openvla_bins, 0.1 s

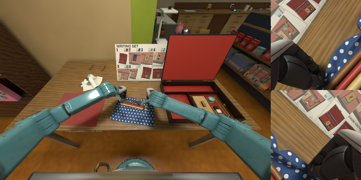R 93 63 640, 0 55 83, 3 -83 55, 0, tips 11 40 125, 18 45 124, 4 49 126. L -88 55 681, 1 63 78, -42 71 -57, 0, tips 13 -41 125, 21 -50 126, 3 -46 125. Base. Head 0 49. Camera 1363, 0 -66 -75

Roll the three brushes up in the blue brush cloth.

128 128 128 128 128 128 0 128 128 128 128 128 128 128 128 128 127 127 127 128 126 125 0 128 127 128 128 129 128 128 129 127 128 128 128 128 128
